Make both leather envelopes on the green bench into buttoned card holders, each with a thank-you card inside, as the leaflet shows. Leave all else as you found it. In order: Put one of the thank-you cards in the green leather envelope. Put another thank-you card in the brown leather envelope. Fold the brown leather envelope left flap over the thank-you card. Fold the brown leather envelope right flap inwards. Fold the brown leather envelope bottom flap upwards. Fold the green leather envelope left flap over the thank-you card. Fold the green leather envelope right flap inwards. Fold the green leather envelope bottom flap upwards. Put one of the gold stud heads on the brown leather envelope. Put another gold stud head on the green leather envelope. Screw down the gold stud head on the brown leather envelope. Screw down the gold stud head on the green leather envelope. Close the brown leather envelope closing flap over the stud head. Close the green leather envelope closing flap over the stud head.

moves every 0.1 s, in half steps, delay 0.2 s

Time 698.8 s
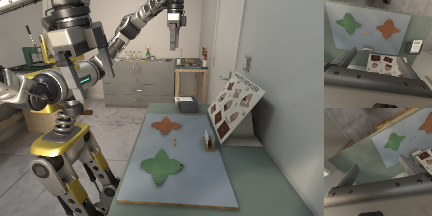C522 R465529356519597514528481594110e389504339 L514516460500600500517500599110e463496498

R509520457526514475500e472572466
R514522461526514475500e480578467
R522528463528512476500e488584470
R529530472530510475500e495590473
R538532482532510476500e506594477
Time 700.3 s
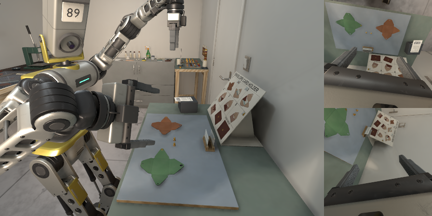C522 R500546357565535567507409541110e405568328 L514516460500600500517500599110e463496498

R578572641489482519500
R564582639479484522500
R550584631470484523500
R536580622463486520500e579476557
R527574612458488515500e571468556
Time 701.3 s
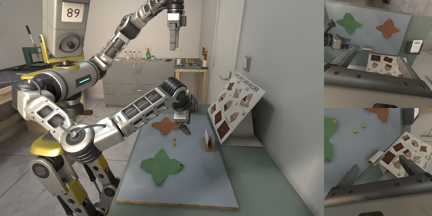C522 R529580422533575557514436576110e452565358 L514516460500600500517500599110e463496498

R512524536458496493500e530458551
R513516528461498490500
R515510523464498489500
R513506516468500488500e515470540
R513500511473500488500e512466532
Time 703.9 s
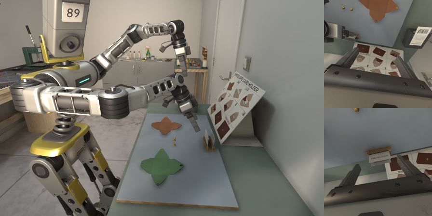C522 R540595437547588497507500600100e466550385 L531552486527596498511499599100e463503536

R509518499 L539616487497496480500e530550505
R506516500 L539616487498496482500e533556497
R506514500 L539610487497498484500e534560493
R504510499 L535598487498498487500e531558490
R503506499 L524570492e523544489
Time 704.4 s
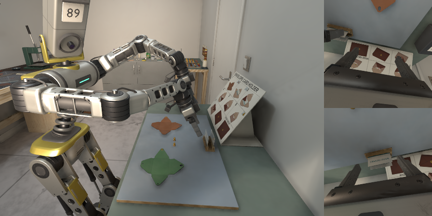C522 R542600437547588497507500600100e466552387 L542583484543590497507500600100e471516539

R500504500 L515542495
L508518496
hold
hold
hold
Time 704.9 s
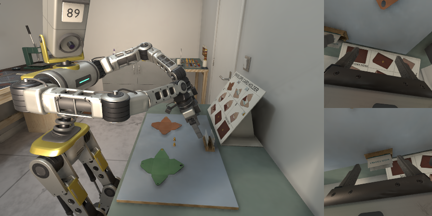C522 R543602437547588497507500600100e466553388 L547597482547588497507500600100e477526536

R502502501499500496500
R506506500501500492500
R511514500499500485500
R515518499497500478500
R517522500497500473500
R520524499498500470500
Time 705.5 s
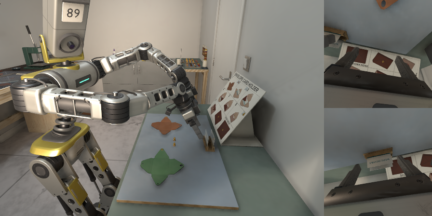C522 R544603437552585497507500600100e466554386 L547596482547588497507500600100e477526536

R520524499499500468500
R519522501500500472500
R517518500499500480500
R515514499498500487500
R509510499
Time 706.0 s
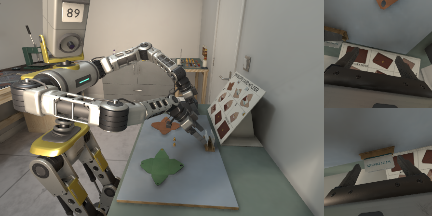C522 R549609437573569495507500600100e465560384 L547596482547588497507500600100e477526536

R506504500501500498483
hold
hold
hold
hold
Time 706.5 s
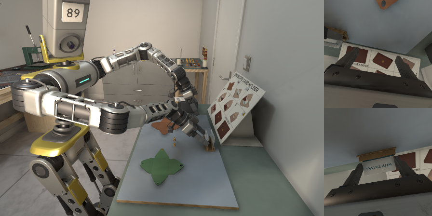C522 R552611437577564495507500600085e465562385 L547596482547588497507500600100e477526536

R500490500
R502480501
R502468501
R500462500499500502500
R487462500500500506500 L500502494
R470464500502500513500 L501502485
R447476493502500529500 L501500473
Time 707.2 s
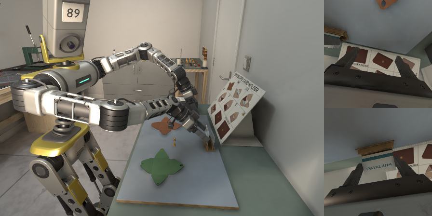C522 R552605437576564495507500600085e465559384 L547596482547588497507500600100e477526536

R430488483503500544500 L502500460
R421502465503500555500 L502502443
R422510446504500559500 L501502432
R424514434503500561500 L502502424
R427516431504500563500 L504502420
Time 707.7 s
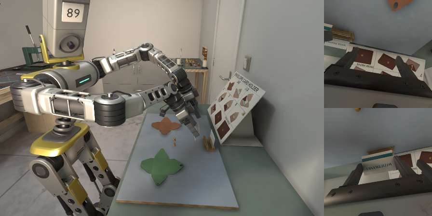C522 R537600433554584496507500600085e464552377 L547597473547588497507500600100e480527529

R428518429504500563500 L504504420
R429518427504500563500 L504506420
R428518429503500563500 L505510423
R430518430503500561500 L505512429
R434520435503500556500 L504516442
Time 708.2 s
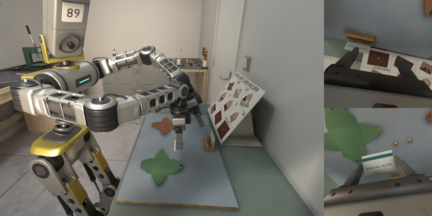C522 R518604415501600500506500600085e461552370 L548598452547588497506500600100e483530511

R442520443503500550500e501512503 L504514455
R461522462502500530500e501502498 L503508469
R480522480e494494487 L502506482
R491514490497500501500e495492490 L501502492
hold
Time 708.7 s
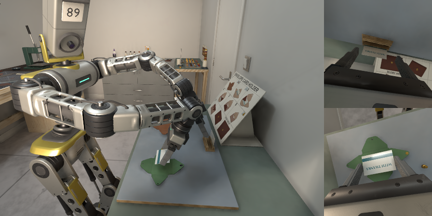C522 R502609400457590504506499600085e460555368 L549601438547588497506500600100e484535497

hold
hold
R499510502 L502504501499500496500
R499520502 L506506500499500491500
R499528502 L511512500499500485500e499492497
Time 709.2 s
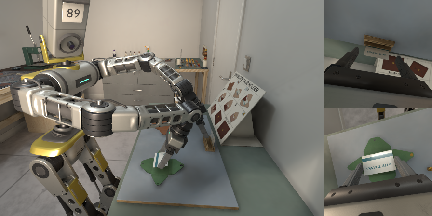C522 R501611398456590503506500600085e460554367 L549601437547588497506500600100e484535496

R500528500 L515516501499500478500
R500522500 L517522500500500472500
R500510500500500500507 L517524500498500470500e502514501
L518524498496500469500e505528504
R500498500 L520522499498500471500e505534504
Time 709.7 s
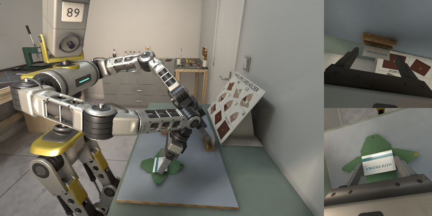C522 R501617399456590503506500600085e460557368 L553605437561579496506500600100e483535495

R500488500501500498500 L517518500499500480500e504530501
R500476500500500494500 L515512499498500489500e501518496
R501470503498500476500 L511508500500500494500
R500468506498500459488 L504506499501500498483
R496468511496500452500
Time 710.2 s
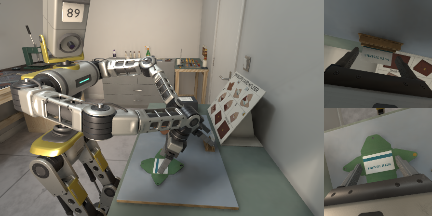C522 R501615399458591503506500600092e459556366 L557610436576565495506500600100e484542496

R496472516498500452500 L500498500
R496480516499500463500 L500490500
R496490511499500478500 L501478498
R498496506500500489500 L503468499
L499464502
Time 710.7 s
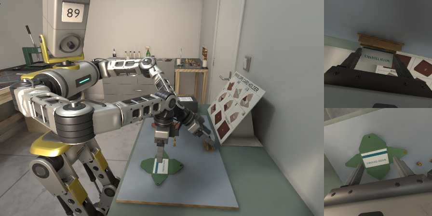C522 R500607402496600500506500600080e451549352 L558610436576564495506500600085e484542495

L487460502501500504500
L469464504500500513500
R499500502 L446474512502500529500
L426490526503500544500
L421502548503500555500
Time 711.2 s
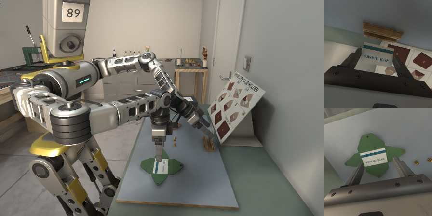C522 R500607402501600500507500600080e449549351 L555601437574567495506500600085e484535498

L423510565504500559500
L424514574504500563500
L424518579504500563500
L426520579504500563500
L426520579504500563500
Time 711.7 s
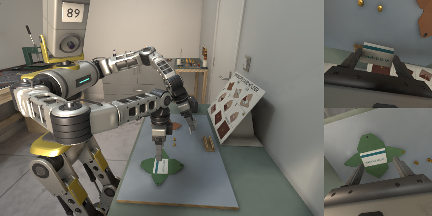C522 R500607403500600500507500600080e450549351 L535601450534594498506500600085e483530513

L426518579504500563500
L428518580503500563500
L434520576504500559500
L442522564503500550500
L459524542504500529500
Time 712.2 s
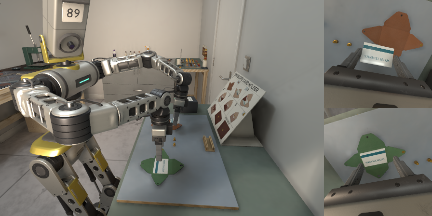C522 R500607403500600500507500600080e450549351 L516605471479598501507501600085e483537525

L478522524502500511500
L490514511
Le499496502
hold
hold
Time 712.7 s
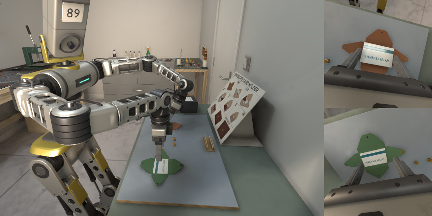C522 R500607403500600500507500600080e450549351 L506610481456590503507500600085e482543530

L501510498
L501520498
L500526500
L500526500
R501500509 L500520500
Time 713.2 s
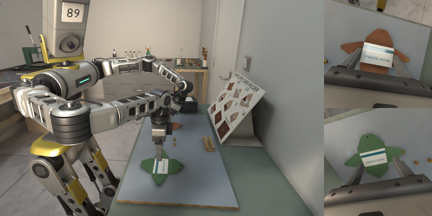C522 R500607403500600500507500600080e450549351 L506613481456590503507500600085e483543530

R503502522 L500510500501500498507
R503502544
R504504563 L500498500
R508504582 L502486501
R510504595 L501474504
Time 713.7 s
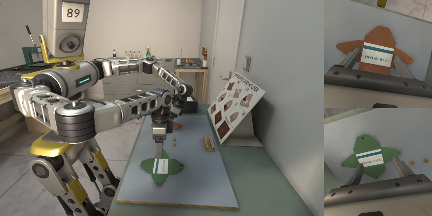C522 R500607408500600500506500600080e452549354 L506617481457590503507500600092e483545529

R508504601 L501466520499500496500
R508506601 L505466538499498491488
R508506601 L509478567497500478500
R510506602 L513494592497500467500e450474597
R508506601 L513502609497500461500e436480604
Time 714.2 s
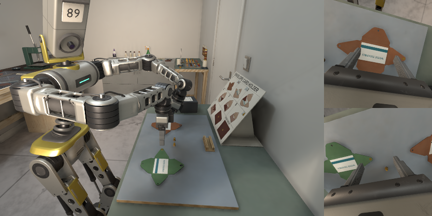C522 R503608432500600500507500600080e462550372 L507610485460592503506500600080e481541534

R507506596 L514506612498500459500e423494606
R507510579 L513508603499500463500e425504590
R506514560 L513510586498500470500
R503518533 L508516554
R502518513 L503520527
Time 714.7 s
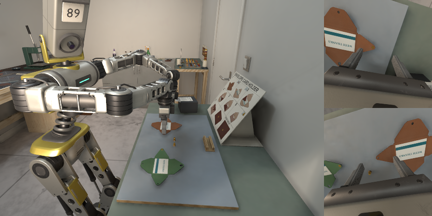C522 R505610458500600500507500600080e467552396 L510610512493600500506500600080e464538560

R501514503 L502514511502500501500
hold
hold
R500498500
hold
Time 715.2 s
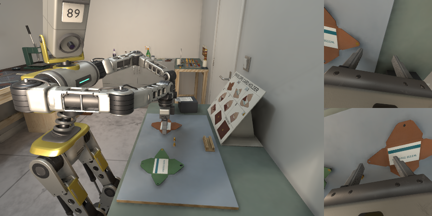C522 R505614462500600500507500600080e467554401 L512614520500600500507500600080e459540565

hold
R502514501 L501510498
R503528499 L501522498
R501530498 L501524498
R500522500 L501520496
L500512494
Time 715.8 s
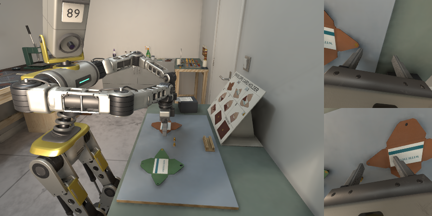C522 R505617462500600500507500600080e467555402 L512617520500600500507500600080e459541565

R500508500 L499504491
R500508500499500502500 L499494491
L501486492
L500478489
L501474485
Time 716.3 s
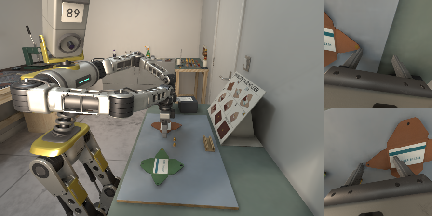C522 R505619462500600501506499600079e467556401 L512618519500600501506499600079e460542564

L499472480498500499500
L498474476
L497482467
L497492456
L494500451
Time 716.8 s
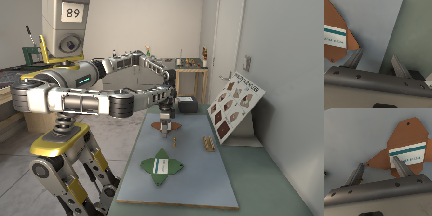C522 R505619462500600501506499600080e467557401 L512611515501600500506500600079e461540564

L492506452e525490473
L496508458
L499512463
L499522474
L502528484
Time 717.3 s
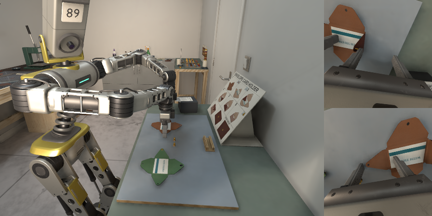C522 R505619462500600501506499600080e467557401 L511611503500600500506500600080e466537558

L501530492
L499526496
L500520500
R498504499 L502514501
R499494497
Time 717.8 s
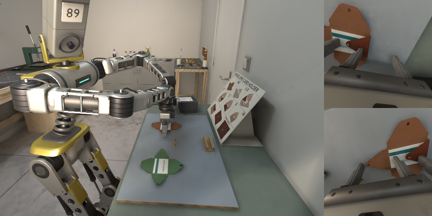C522 R505619462500600501506499600080e467557401 L510617499500600500506500600080e469540555

R498484493 L502508501
R498478471
R496480447
R494486423
R492494412
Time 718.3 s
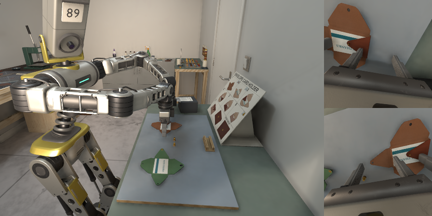C522 R505615458500600500506500600080e467555399 L510618499500600499507501600080e469540555

R493506425
R496516452
R499522480
R501522498
R501516509
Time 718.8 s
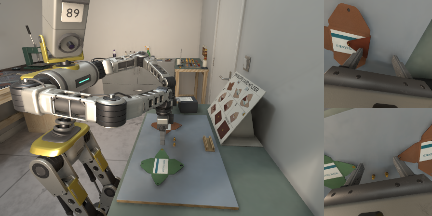C522 R503616441500600500507500600080e465554380 L510618499500600499507501600080e469540555

R502506513
R503496510
R502486507
R502476511
R503472516
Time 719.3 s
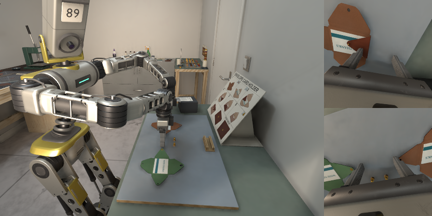C522 R503618442500600500506500600079e465555382 L510618499500600499507501600079e469540555

R503470520
R503472527
R503480537
R506490549
R504500553
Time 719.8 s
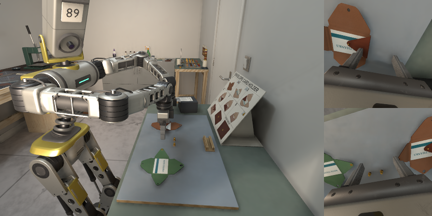C522 R503610446500600500506500600079e466552384 L510618499500600499507501600079e469540555

R505500551
R504502546
R503508544 L501508503
R503520537
R504528531
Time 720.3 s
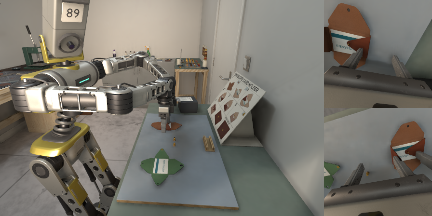C522 R504610459500600500507500600080e467551396 L510618499500600499507501600080e469540555

R504530518
R501528509
R501524503
R502520501
hold
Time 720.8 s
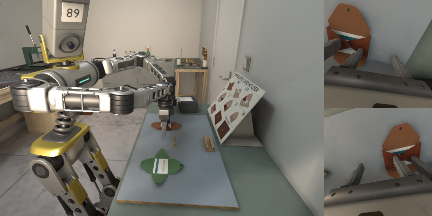C522 R504616465500600500507500600080e467555404 L510618499500600499507501600080e469540555

hold
hold
R498496499
R494486500
R473480505
R449484511
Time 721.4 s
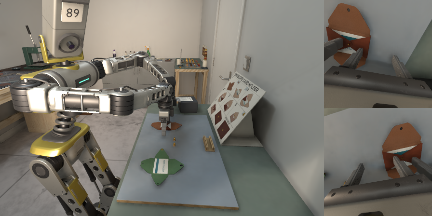C522 R504617465500600501506499600080e467556404 L510618499500600499507501600080e469540555

R424492515
R414498513
R426508511
R450516507
R477522504
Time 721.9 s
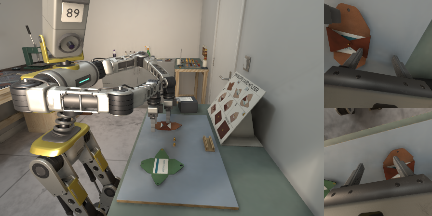C522 R489614468500600500506500600080e467554399 L510618499500600499507501600080e469540555

R499522502
R511516500
R511506500
R509494499
R509486499
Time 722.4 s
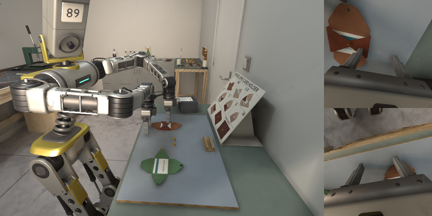C522 R483618469500600500507500600080e467556399 L510618499500600499507501600080e469540555

R513480500
R515478499
R520478499
R524480498
R532486499
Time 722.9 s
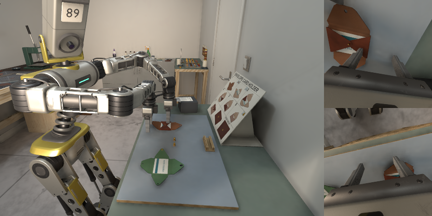C522 R485615469499600500506500600080e467554399 L510618499500600499507501600080e469540555

R539494497
R544498497
R546500498
R544506497
R539514497
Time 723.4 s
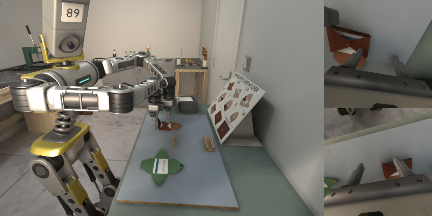C522 R493611468500600500506500600080e467552401 L510618499500600499507501600080e469540555

R533522497
R526528499
R516526497
R507522498
hold
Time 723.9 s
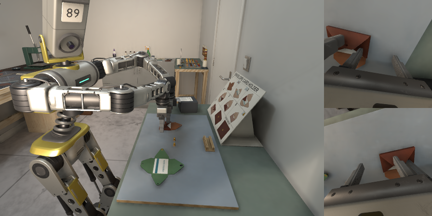C522 R502615468499600500506500600080e467554405 L510618499500600499507501600080e469540555

hold
hold
R503496499 L502496501
R501484498 L500484500
R499468491 L501470496
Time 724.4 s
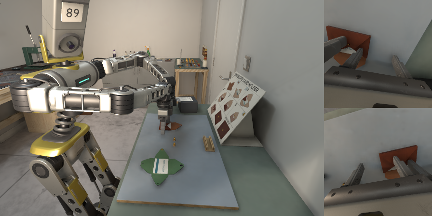C522 R503617467500600501506499600080e467555405 L510618499500600499507501600080e469540555

R497460478 L499462491
R499468451 L498468476
R498484423 L498476459
R497496399 L496488437e528486457
R496500383 L495496421e537488441
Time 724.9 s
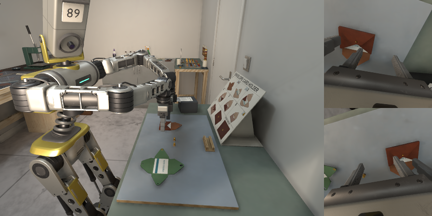C522 R503609460500600500506500600080e467551399 L510610496500600500506500600080e469538554

R495502379 L494502411e537490435
R495502379 L494502406
R495502379 L493502404
R495502379 L493502404
R497502380 L494502406
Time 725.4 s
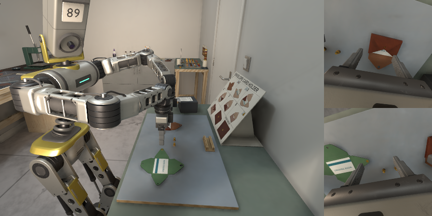C522 R502609429500600500507500600080e462551372 L509610474500600500506500600080e478535539

R497502380 L494502406
R495502379 L494502406
R495502381 L494502411
R496504394 L495508428e504502431
R497510414 L497512445e501502445
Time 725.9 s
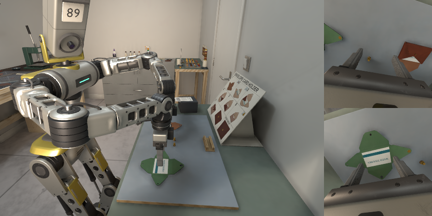C522 R501610396500600500506500600080e449550350 L507610448500600500506500600080e484537517

R498516446 L499514468e501510468
R499520474 L499516485
R501514492
R501506498 L500504500
hold
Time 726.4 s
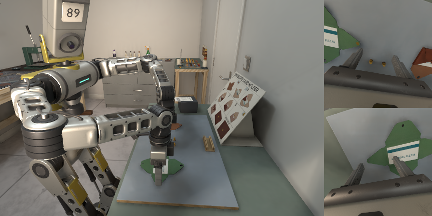C522 R500613380500600500506500600080e440552341 L506613438500600500506500600080e485539504

hold
R500514500 L502512501
R500528500 L502522501
R500530500 L500524500
R500520500 L499518497
R500512500 L500512494
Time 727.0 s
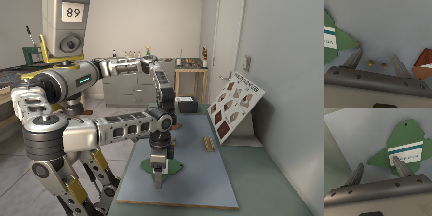C522 R500617380500600500507500600080e440553341 L506616438500600500506500600080e485540504

L500504489
L502496490
L500486494
L500478489
L498474487
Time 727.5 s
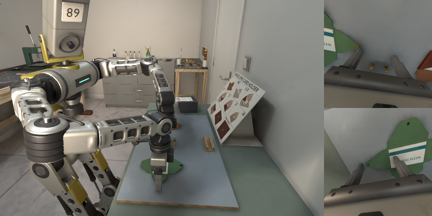C522 R500619380500600501506499600080e440554341 L506618437500600500506500600079e485542502

L498472482
L498474476
L498482465
L497490456
L494498451
